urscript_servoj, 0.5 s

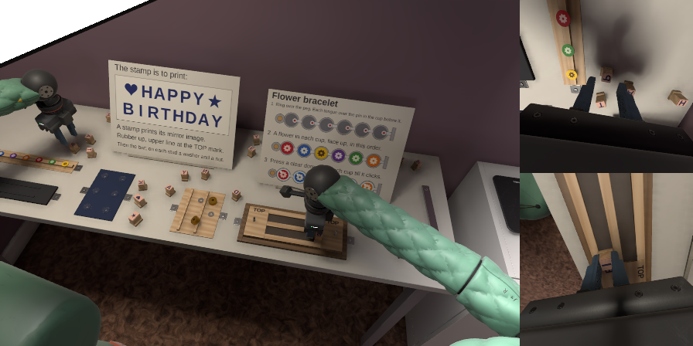R joints 92 69 -96 129 87 -86 -34, 588 -321 860, 0 -1 -100, 100 7 0, 17. L joints 92 71 -95 105 -90 87 -64, 723 503 869, 0 0 -100, 99 -12 0, 36. Torso joints 556. Camera 58 -281 1724, 62 13 -78, 24 -97 3
servoj([1.6034, 1.2012, -1.6827, 2.2513, 1.5166, -1.5028, -0.5884]) # right
rq_move(216) # right
servoj([1.6034, 1.2478, -1.6532, 1.8260, -1.5791, 1.5125, -1.1151]) # left
rq_move(172) # left
set_torso([0.556])

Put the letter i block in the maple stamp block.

servoj([1.5886, 1.1993, -1.6872, 2.2506, 1.4994, -1.4906, -0.5848]) # right
rq_move(255) # right
servoj([1.6036, 1.2489, -1.6531, 1.8275, -1.5795, 1.5124, -1.1147]) # left
